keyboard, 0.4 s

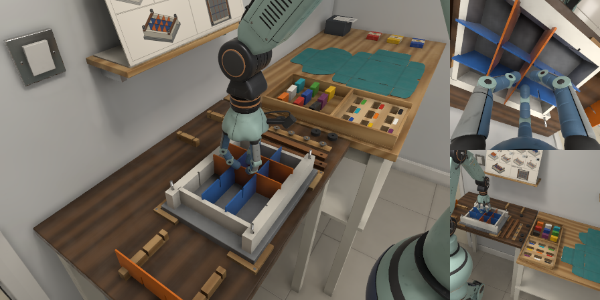R 38 456 540, 2 100 1, -57 2 -82, 19, tips 0 -17 147, 16 8 147, -16 9 147. Base. Camera 554, -1 61 79, 100 2 0

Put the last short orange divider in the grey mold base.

> a16 r8 s23 x1 index 0 1 0
